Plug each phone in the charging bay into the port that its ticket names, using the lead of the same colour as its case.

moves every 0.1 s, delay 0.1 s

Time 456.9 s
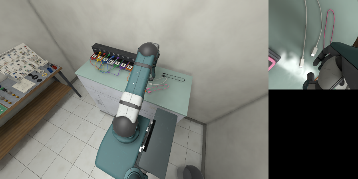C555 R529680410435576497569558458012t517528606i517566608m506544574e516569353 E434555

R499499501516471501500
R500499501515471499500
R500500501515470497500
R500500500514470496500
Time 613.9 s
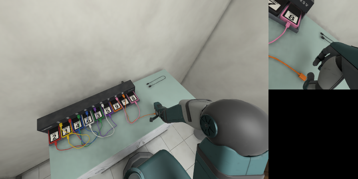C555 R542682327504600500492500600012t517528607i517566608m507544574e547548264 E560555

hold
hold
hold
hold
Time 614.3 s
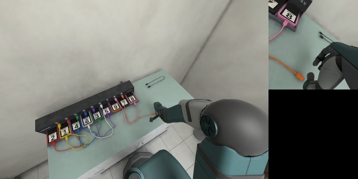C555 R542681327505600501492500600012t517528607i517566608m507544574e547548264 E560555

hold
hold
R500509499500499499500
R500519499500498499500
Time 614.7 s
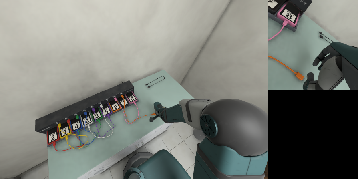C555 R542682327505600501492500600012t517528607i517566608m507544574e546548265 E560555

R499524499500498499500
R499524499500498499500
R500521499
R500516500
